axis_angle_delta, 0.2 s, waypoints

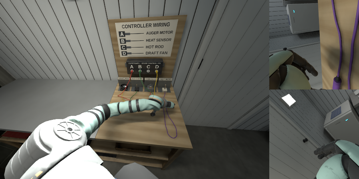R 422 -336 465, 82 56 -12, 52 -82 -25, 81, tips 13 -10 103, 18 89 104, 3 90 105. L 570 121 51, 69 27 -67, -37 93 0, 18, tips 12 -18 104, 13 -61 105, 6 -36 62. Base. Head 36 37. Camera 108 50 559, 60 47 -65, 58 -81 -5

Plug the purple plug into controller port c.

right position: 0.0 0.0 0.0
left position: 0.5 0.2 -0.6; gripper: 1.6; thumb: 0.1 -0.3 0.0; index: 0.0 0.3 0.0; middle: 0.0 0.0 0.0
base: 0.0 0.0 0.0
head: -0.1 0.0
